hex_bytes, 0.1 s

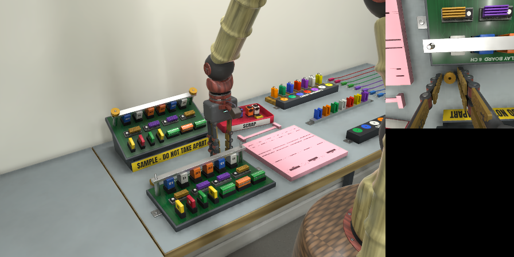R 57 564 924, 0 100 0, -86 0 -51, 35. Base. Camera 589, -3 46 89, 100 6 0

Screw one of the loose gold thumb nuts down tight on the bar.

8017FB803800800800E34800800800
